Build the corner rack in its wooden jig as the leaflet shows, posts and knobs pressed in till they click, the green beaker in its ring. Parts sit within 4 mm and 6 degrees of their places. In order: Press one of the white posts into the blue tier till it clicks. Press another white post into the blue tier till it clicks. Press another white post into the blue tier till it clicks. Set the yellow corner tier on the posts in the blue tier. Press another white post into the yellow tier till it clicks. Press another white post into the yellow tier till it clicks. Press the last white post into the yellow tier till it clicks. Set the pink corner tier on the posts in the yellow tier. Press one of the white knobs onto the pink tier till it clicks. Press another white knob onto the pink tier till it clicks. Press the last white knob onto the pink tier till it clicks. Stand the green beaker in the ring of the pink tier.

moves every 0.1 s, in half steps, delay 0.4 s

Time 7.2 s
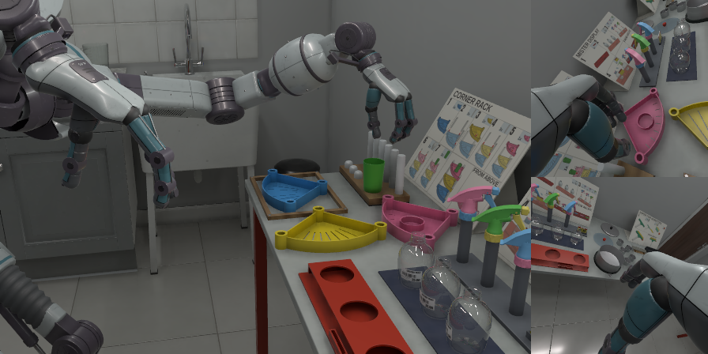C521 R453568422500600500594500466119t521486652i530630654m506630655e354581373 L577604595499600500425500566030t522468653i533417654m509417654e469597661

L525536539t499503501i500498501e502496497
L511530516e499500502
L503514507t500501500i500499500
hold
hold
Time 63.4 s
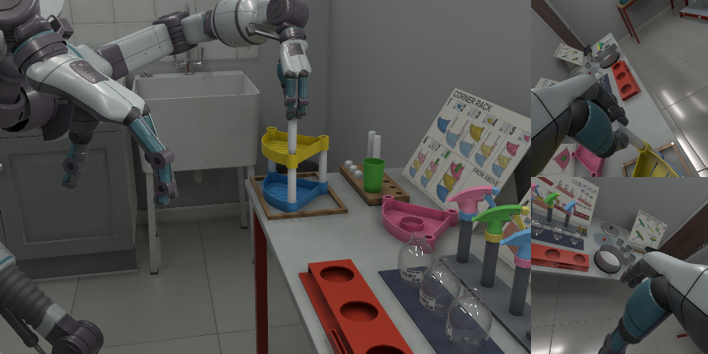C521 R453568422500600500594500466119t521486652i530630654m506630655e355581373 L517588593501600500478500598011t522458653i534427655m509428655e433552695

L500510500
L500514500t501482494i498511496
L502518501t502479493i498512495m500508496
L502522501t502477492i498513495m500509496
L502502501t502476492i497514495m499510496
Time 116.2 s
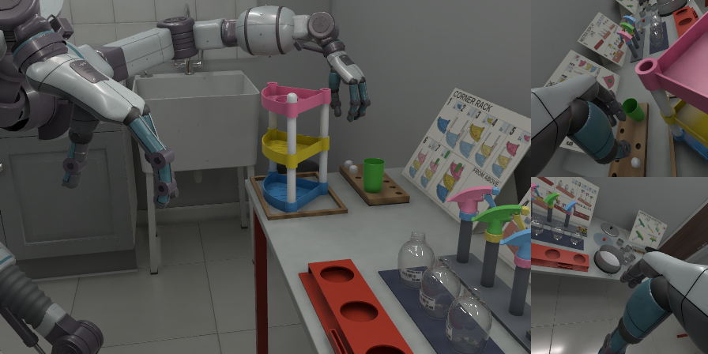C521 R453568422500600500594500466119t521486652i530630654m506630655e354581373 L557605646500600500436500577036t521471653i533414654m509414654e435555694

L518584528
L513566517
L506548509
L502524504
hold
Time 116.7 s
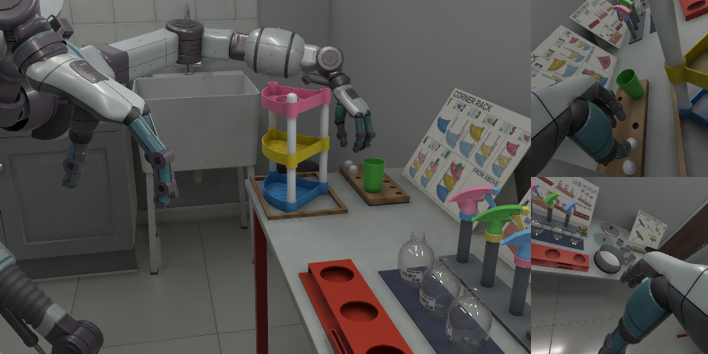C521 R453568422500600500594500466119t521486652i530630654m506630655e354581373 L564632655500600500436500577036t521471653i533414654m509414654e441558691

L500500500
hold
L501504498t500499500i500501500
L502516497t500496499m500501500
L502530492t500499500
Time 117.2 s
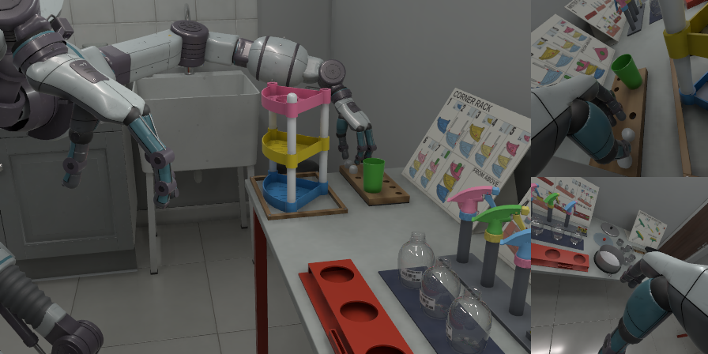C521 R453568422500600500594500466119t521486652i530630654m506630655e354581373 L565639657500600500436500577036t521471653i533414654m509414654e443559690

L501538494
L502534497
L500520500
hold
hold
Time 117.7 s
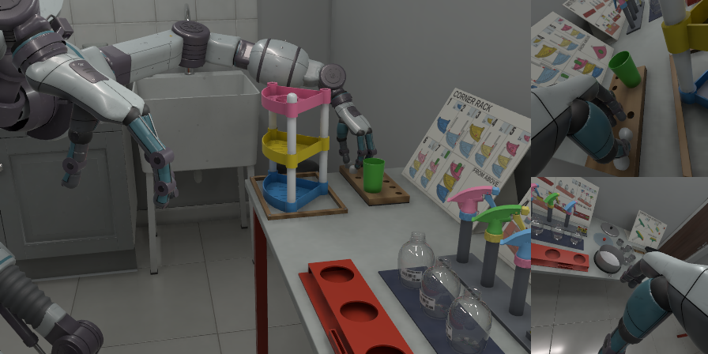C521 R453568422500600500594500466119t521486652i530630654m506630655e354581373 L565643655500600500436500577034t521469653i533415654m509415654e444559689

Lt500498500i500501500m500501500
Lt500495500i500504500m500504500
Li500504500
Lt500495500i500504500m500504500
Lt500496500i500504500m500504500
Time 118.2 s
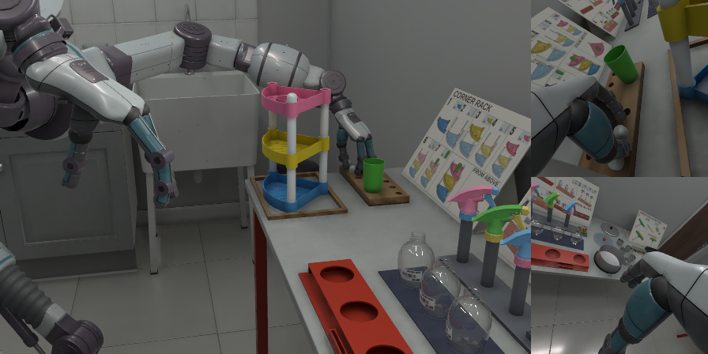C521 R453568422500600500594500466119t521486652i530630654m506630655e354581373 L565646655500600500436500577034t521469653i533415654m509415654e444560688

Lt500496500i500504500m500504500
Lt500496500i500504500m500504500
Lt500501500i500505500m500499500
Lt500501500i500505500m500499500
Li500505500
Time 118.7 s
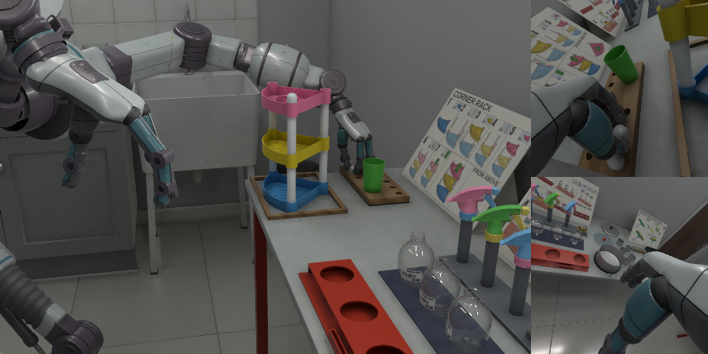C521 R453568422500600500594500466119t521486652i530630654m506630655e354581373 L565646655500600500436500577021t521462653i533421654m509421654e444560688

Lt500494499i500500499m500502500
Lt501489498i499501499m500504499
L502502501t501489497i499501499
Lt501490497i499504499m499505498
Lt501489497i499505499m499506498
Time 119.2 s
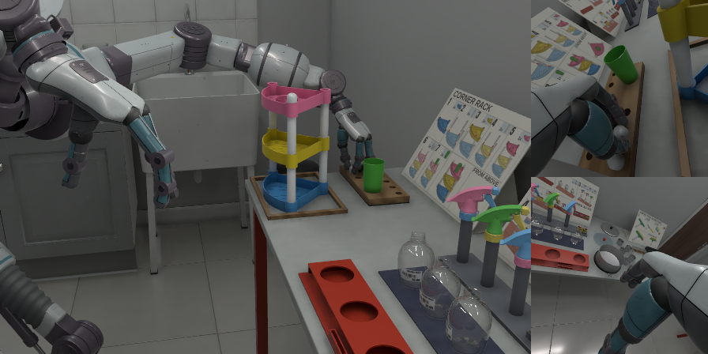C521 R453568422500600500594500466119t521486652i530630654m506630655e354581373 L565646655500600500436500577019t521463654i534426655m509421654e444560688

Lt501488496i499506498m499507497
Lt501487496i499507498
L500496500t501484495i499508497m500508497
L501474498t501483495
L499448497m500508497
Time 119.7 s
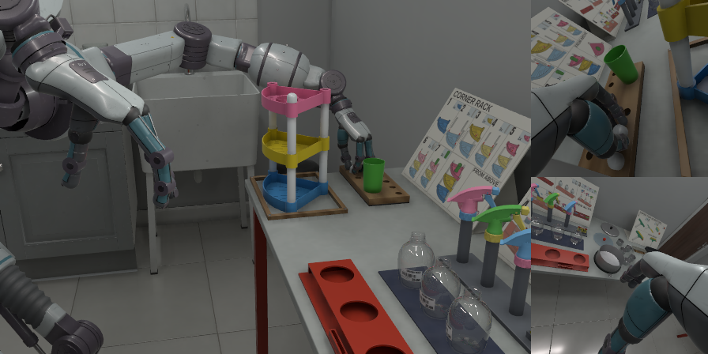C521 R453568422500600500594500466119t521486652i530630654m506630655e354581373 L565646655500600500436500577015t522460653i533425654m509422654e445560688

L492420490
L484402483t501486496i499506498m500507497
L479392478499502502500t501488497i499505499m500506498
L476392474499504502500t501486496i499506498m500507497
L476392471t501484495i499507498m499508497
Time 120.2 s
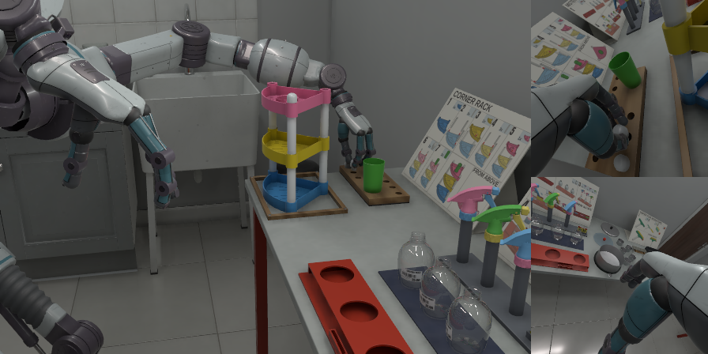C521 R453568422500600500594500466119t521486652i530630654m506630655e354581373 L565639655500600500436500577014t521459653i533426654m509422654e443559689

L474392470499504502500t502483495m499509497
L474390470i499508498
L474390470501504503500e492488502
L474392470
L474394470499504502500
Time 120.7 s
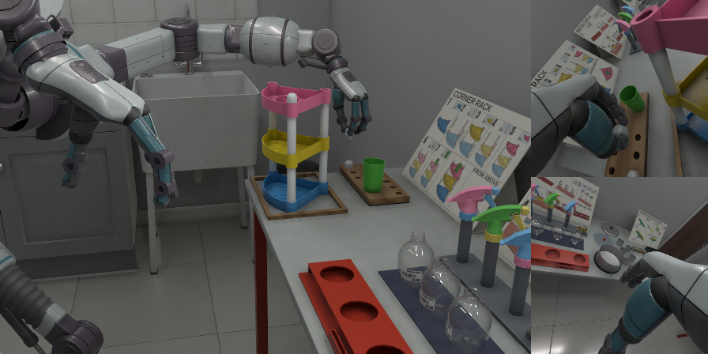C521 R453568422500600500594500466119t521486652i530630654m506630655e354581373 L560612649501600500437500578014t521459653i534426654m509422654e436556693

L474390470500504500500
L470392468500504500500
L460410454
L450436444499504502500
L452470448
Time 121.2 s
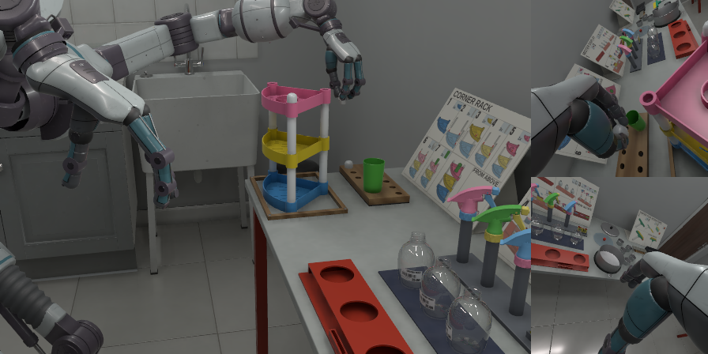C521 R453568422500600500594500466119t521486652i530630654m506630655e354581373 L552581641501600500440500580013t521458653i534427654m508422655e434551694

L463498461m500510495
L480518479
L494522491
L500520500t501487496i498505498m500508497
L500514500t501490497i498503498m500507497
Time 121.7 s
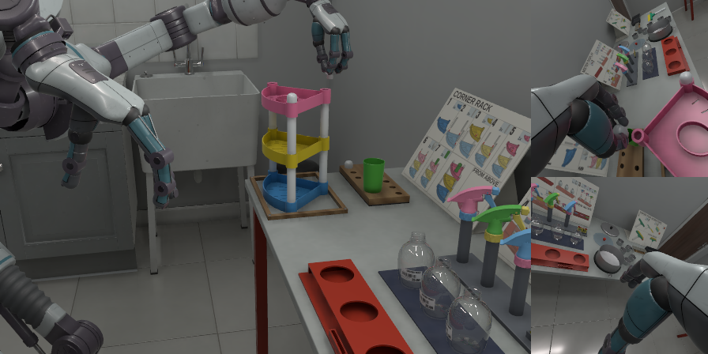C521 R453568422500600500594500466119t521486652i530630654m506630655e354581373 L542567630501600501442500581013t521458653i534428654m508422655e432549695

hold
hold
hold
hold
L499502502
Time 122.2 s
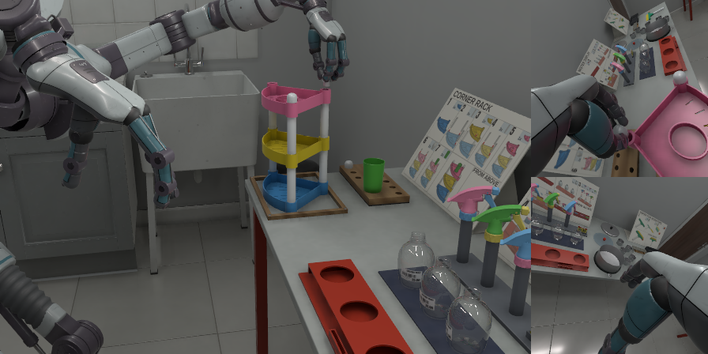C521 R453568422500600500594500466119t521486652i530630654m506630655e354581373 L540572628500600500442500581014t521459653i533426654m508422654e431551696

hold
L499506502
L500510500
L500514500
L500512500
L500512500
L500512500
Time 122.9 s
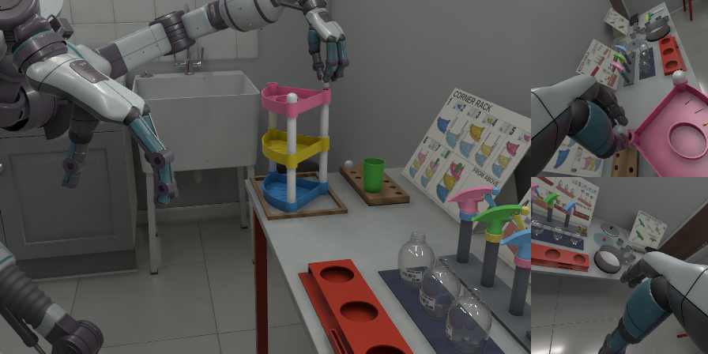C521 R453568422500600500594500466119t521486652i530630654m506630655e354581373 L540572629500600500442500581014t521459653i533426654m508422654e430552696

L500514500
L500512500
L500512500
L500512500
L500516500t500488497i499505499
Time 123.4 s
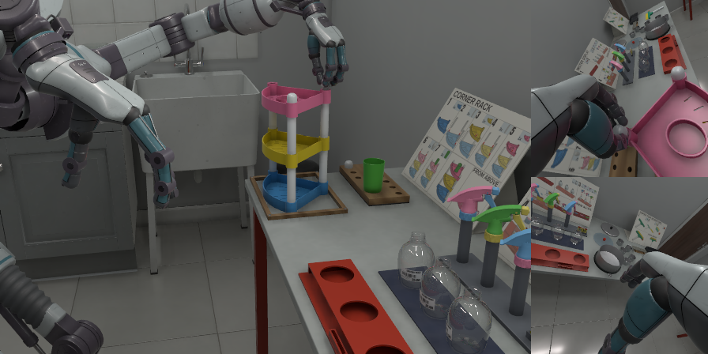C521 R453568422500600500594500466119t521486652i530630654m506630655e354581373 L540575629500600500442500581014t521459653i533426654m508422654e430554697

L502518501t501486496m500508497
L502522501t501484495i499506498
L502528501t501483495i499506498m500509497
L503502502
Lt502483495m500507498
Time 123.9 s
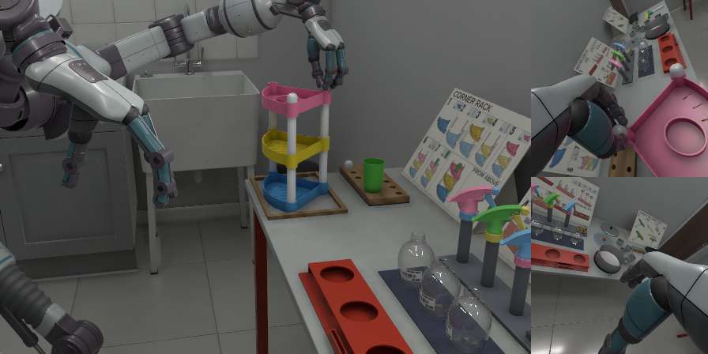C521 R452568422500600500594500466119t521486652i530630654m506630655e354581373 L539577628501600500442500581014t521459653i533427654m508423653e429555697

hold
hold
hold
hold
Lt501487496i499505498m500506498
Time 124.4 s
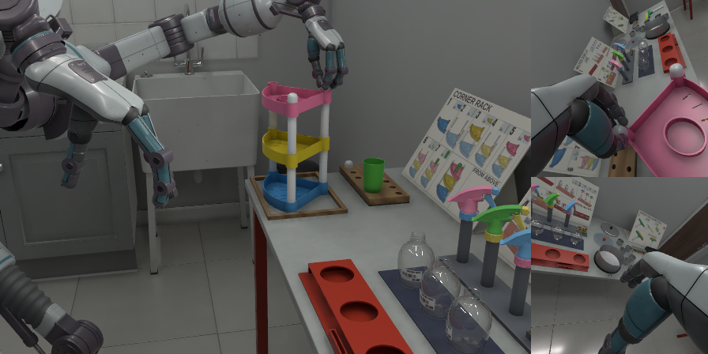C521 R453568422500600500594500466119t521486652i530630654m506630655e354581373 L540577629500600500442500581014t521459653i533427654m508423654e430554697

Lt500496499i500502500m500502500
Lt500501500i500499500m500499500
hold
Li500499500m500499500
Lt500501500i500499500m500499500
Lt500502500i500497500m500497500
Lt500508500i500490500m500492500
Lt500509499i500489500
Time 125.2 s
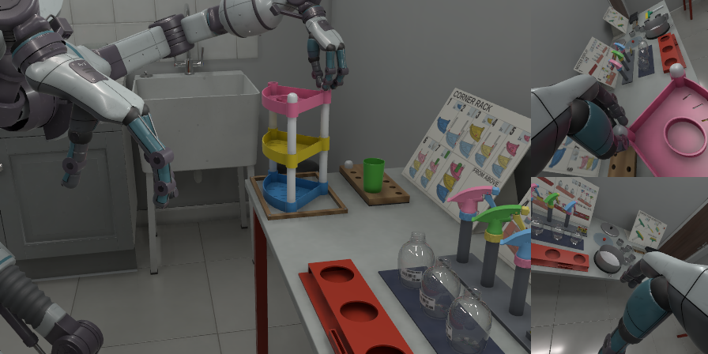C521 R453568422500600500594500466119t521486652i530630654m506630655e354581373 L540577629500600500442500581017t521461653i534426654m508421654e430554697

Lt500506500i500493501m500496501
Lt500502500m501500500
Lm501501500
hold
hold
L500474500i500499499m500499500
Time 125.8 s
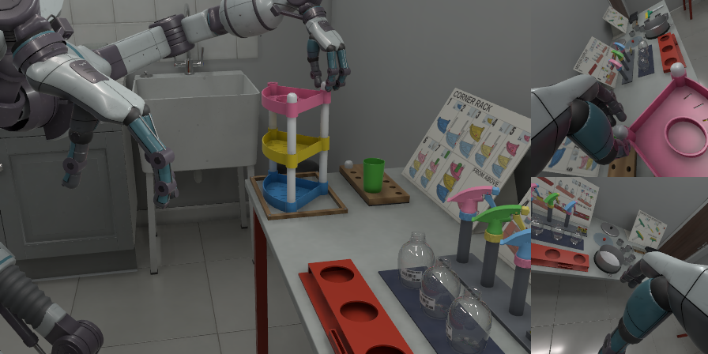C521 R453568422500600500594500466119t521486652i530630654m506630655e354581373 L540577629500600500442500581036t521470653i534415655m509414654e430554697

L502450504
L517444527500502500500i500499500
L532464552500504500500
L543504571502504501500
L547544573502506501500
L539580563502506501500
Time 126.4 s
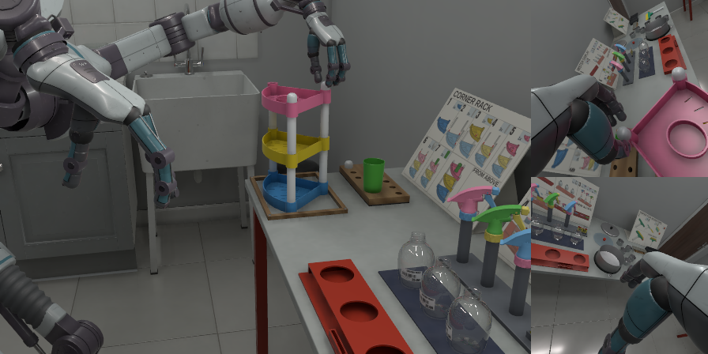C521 R453568422500600500594500466119t521486652i530630654m506630655e354581373 L540571629500600500442500581036t521470653i534414654m509414654e431550696

L529596548500506500500
L523602540
L520604540501504498500
L522604541501506498500
L523604540501506498500
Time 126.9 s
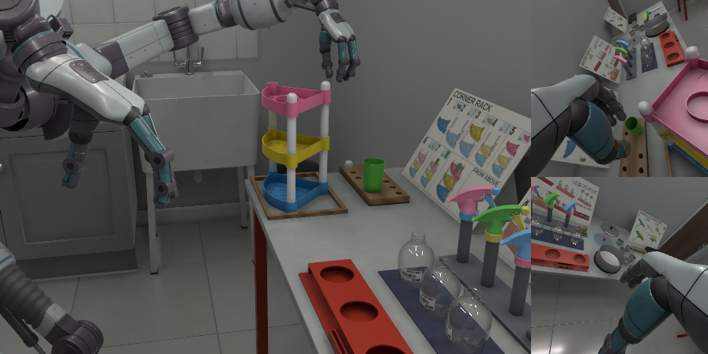C521 R453568422500600500594500466119t521486652i530630654m506630655e354581373 L550576644499600500446500584036t521470653i534414655m509413654e434549694

L523602540500506500500
L523602540
L524602541500504500500
L522602541503506499500
L520594536503506499500
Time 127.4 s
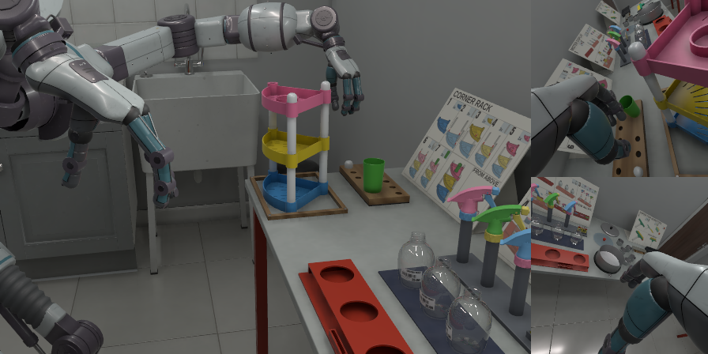C521 R453568422500600500594500466119t521486652i530630654m506630655e354581373 L556603654500600500450500586036t521470653i534414655m509413654e436554693

L518584532501504498500
L513566522
L504548512
L501524503
L500508500
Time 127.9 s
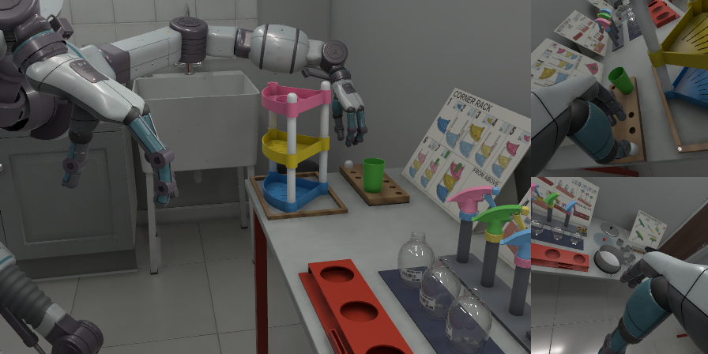C521 R453568422500600500594500466119t521486652i530630654m506630655e354581373 L562631665499600500454500589036t521470653i534414655m509413654e446557687

hold
hold
L503516499i500501500m500501500
L503530499t500498500
L501536498t501494499i499503499m499502499
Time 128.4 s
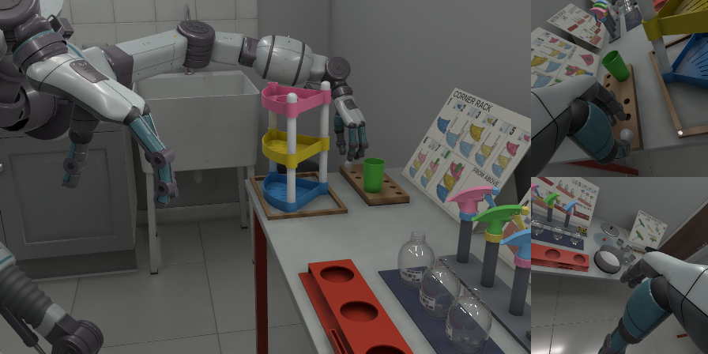C521 R453568422500600500594500466119t521486652i530630654m506630655e354581373 L563639667500600500455500589036t521470653i534414655m509413654e447559686

L501530498t500499500i500501500m499500500
L500518500t500501500i500499500
Lm500500501
Li500499500
Li500501500
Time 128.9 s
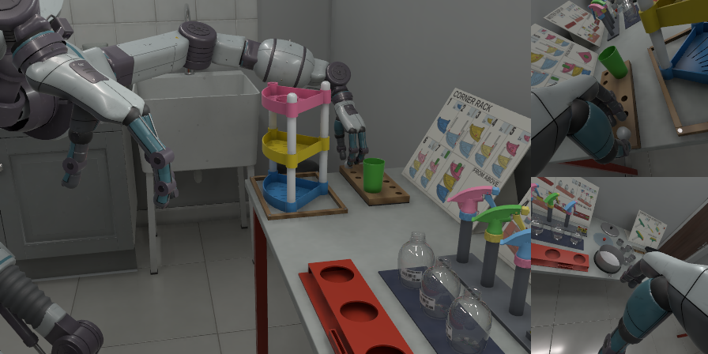C521 R453568422500600500594500466119t521486652i530630654m506630655e354581373 L563645667500600500455500589031t522467653i533416654m509415654e449561685

Lt500496500i500504500m500504500
L500502500i500504500m500505500
Li500505500m500505500
Lt500497500i500505500m500505500
Li500505500m500505500
Lt500497500i500505500m500505500
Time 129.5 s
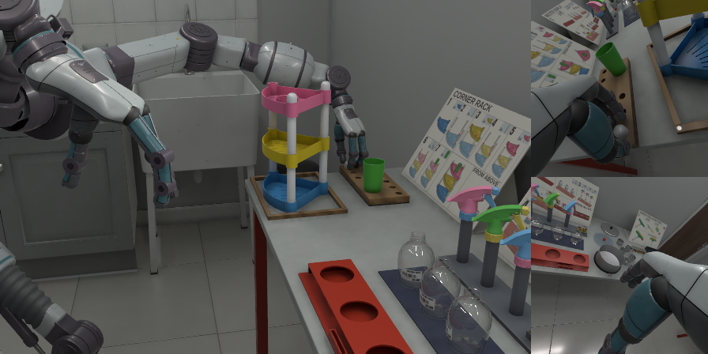C521 R453568422500600500594500466119t521486652i530630654m506630655e354581373 L563646667500600500455500589032t522468653i534416654m509415655e449561685

Lt500497500i500505500m500505500
Lt500497500i500505500m501500500
Lt500501500i500501500m500501499
Lt500494498i499503499m500504498
Lt501487496i499505498m499508497
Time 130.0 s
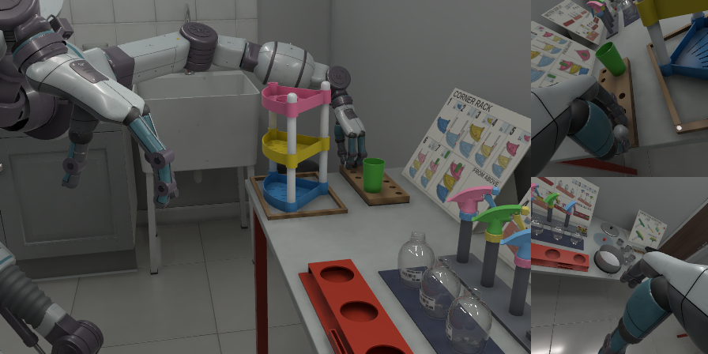C521 R453568422500600500594500466119t521486652i530630654m506630655e354581373 L563646667500600500455500589019t522463653i534424655m509424655e449561685

Lm500507498
Li499506498
hold
hold
L500474500
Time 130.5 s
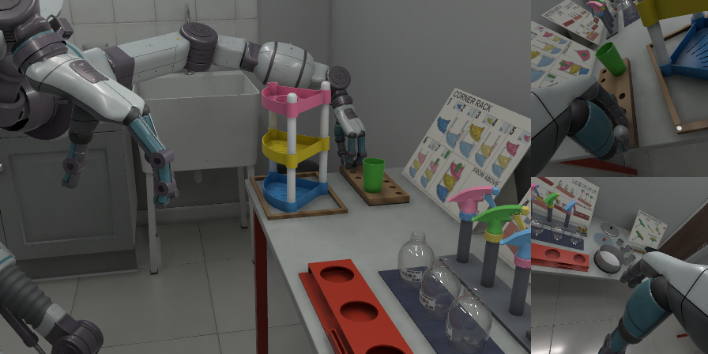C521 R453568422500600500594500466119t521486652i530630654m506630655e354581373 L563646667500600500455500589016t522462653i534426655m509425654e449561685

L496444500
L484416495t501487497m499507497
L467406492500498500500
L453400488500496500500
L446400486500496500500t501486496i499507498m500508497
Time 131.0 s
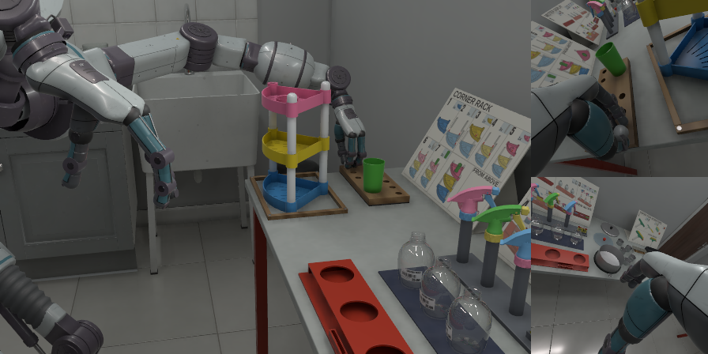C521 R453568422500600500594500466119t521486652i530630654m506630655e354581373 L563645667500600500455500589015t522462652i534426655m509425655e449561685

L444400484499496502500t501484495i498508497
L442400483499496502500t501483495m500509496
L441400485499496502500
L441400485499496502500
L441400485499496502500
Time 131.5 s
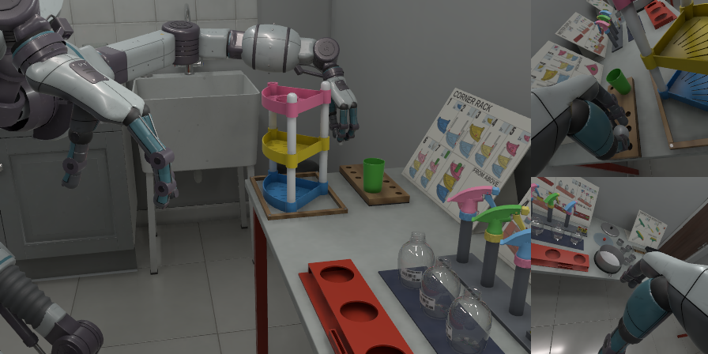C521 R453568422500600500594500466119t521486652i530630654m506630655e354581373 L555622665501600501453500588015t522461653i534426655m509426654e435559695

L442400483499496502500
L442400483500496504500
L441400485500496504500
L433408483499496502500
L424420479499496502500
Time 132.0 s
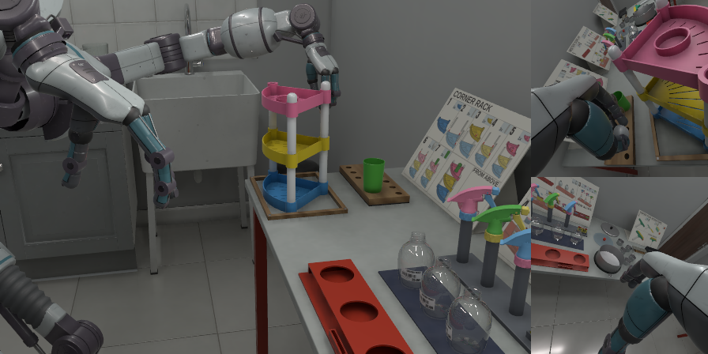C521 R453568422500600500594500466119t521486652i530630654m506630655e354581373 L540596661501600500449500586015t522461653i533426654m509426654e423569701

L411440476e476530509
L405460475501498503500
L416488479500496504500
L439504484
L467520492
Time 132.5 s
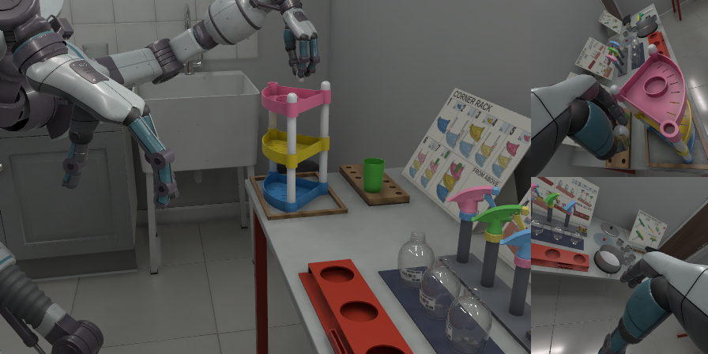C521 R453568422500600500594500466119t521486652i530630654m506630655e354581373 L523572657501600500445500584015t522461653i533426654m509426654e419575703

L489522495
L500520500
L500512500
L500506500
hold
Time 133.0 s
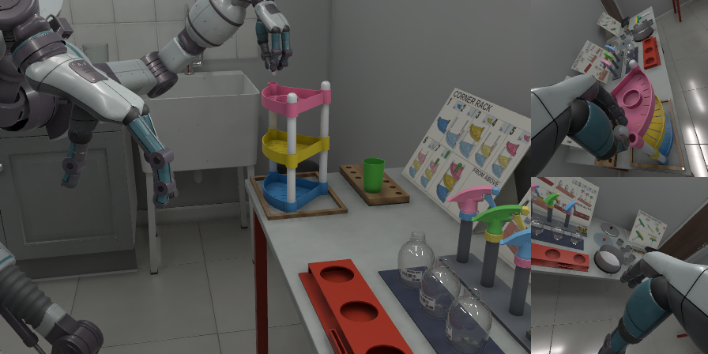C521 R453568422500600500594500466119t521486652i530630654m506630655e354581373 L505569653501600501443500582015t522461653i533426654m509426654e412586704

hold
hold
hold
L500502500
L501504498
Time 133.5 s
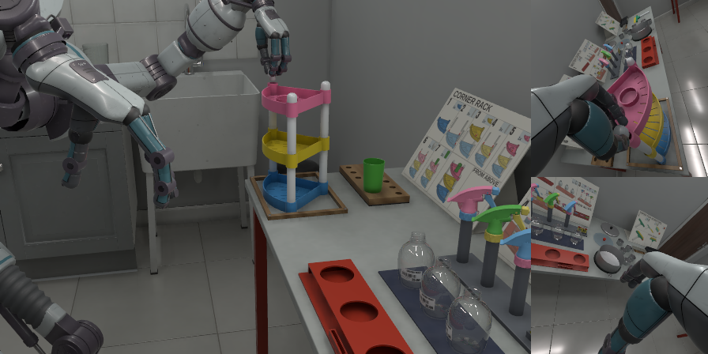C521 R453568422500600500594500466119t521486652i530630654m506630655e354581373 L505572653499600500444499583015t522461653i533426654m509426654e412587704

L501508498
L500512500
L499514502
L500514500
L500512500
L500512500
L500512500
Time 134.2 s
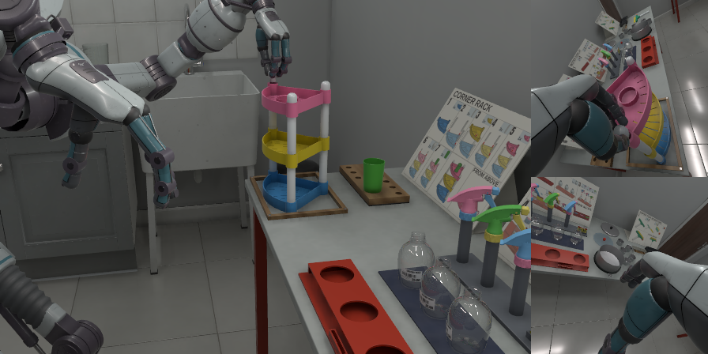C521 R453568422500600500594500466119t521486652i530630654m506630655e354581373 L505573653499600500444499583015t522461653i533426654m509426654e411588704

L500512500
L500512500
L500514500
L502518501500500500500
L502524501
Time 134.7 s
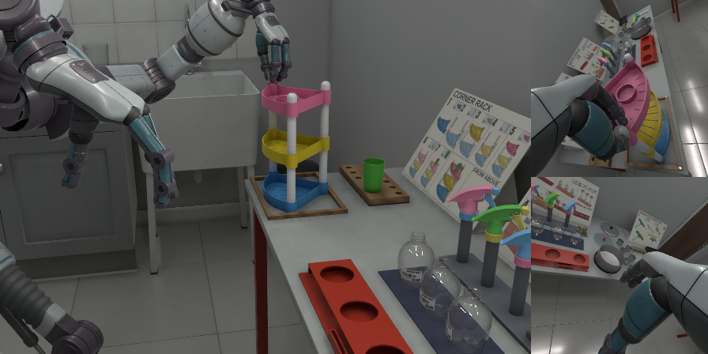C521 R453568422500600500594500466119t521486652i530630654m506630655e354581373 L505577653499600500444499583015t522461653i533426654m509426654e410590704

L502502501
hold
hold
hold
hold
